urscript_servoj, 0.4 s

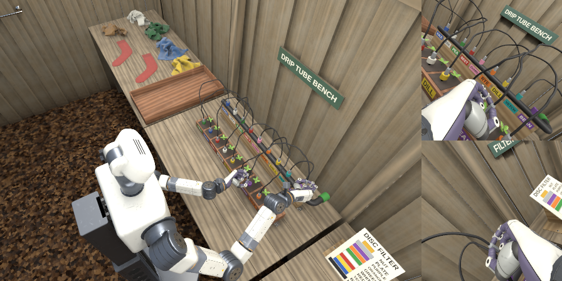R joints 31 17 -19 90 -7 -41 112, 757 -199 1088, 78 56 -27, 59 -81 1, 0, tips 16 37 105, 19 57 108, 6 46 62, -10 44 56, -22 42 51. L joints 8 7 -44 98 -58 -46 149, 578 -15 956, 75 -62 -22, -65 -76 -5, 1, tips 18 -34 106, 18 -56 108, 7 -45 62, -11 -43 55, -23 -42 51. Torso joints 784. Base. Camera 74 -513 2204, 29 53 -80, 87 -50 -1
servoj([0.5386, 0.3047, -0.3363, 1.5656, -0.1268, -0.7176, 1.9465]) # right
rq_move(255) # right
set_thumb([0.016, 0.037, 0.105]) # right
set_index([0.019, 0.057, 0.108]) # right
set_middle([0.006, 0.046, 0.062]) # right
set_ring([-0.010, 0.044, 0.056]) # right
set_little([-0.022, 0.042, 0.051]) # right
servoj([0.1451, 0.1211, -0.7651, 1.7046, -1.0148, -0.7979, 2.5927]) # left
rq_move(252) # left
set_thumb([0.018, -0.034, 0.106]) # left
set_index([0.018, -0.056, 0.108]) # left
set_middle([0.007, -0.045, 0.062]) # left
set_ring([-0.011, -0.043, 0.055]) # left
set_little([-0.023, -0.042, 0.051]) # left
set_torso([0.784])
set_base([0.000, 0.000, 0.0000])

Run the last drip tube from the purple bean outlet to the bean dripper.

servoj([0.4978, 0.2085, -0.3538, 1.4120, -0.3279, -0.5718, 2.0691]) # right
set_thumb([0.019, 0.052, 0.097]) # right
set_index([0.022, 0.040, 0.098]) # right
set_middle([0.006, 0.046, 0.060]) # right
set_ring([-0.011, 0.044, 0.054]) # right
set_little([-0.022, 0.043, 0.050]) # right
servoj([0.1568, 0.1130, -0.7593, 1.6384, -1.0534, -0.7662, 2.6497]) # left
rq_move(254) # left
set_thumb([0.019, -0.047, 0.100]) # left
set_index([0.022, -0.043, 0.100]) # left
set_ring([-0.010, -0.043, 0.055]) # left
set_little([-0.022, -0.042, 0.050]) # left
set_base([0.000, 0.000, -0.0001])
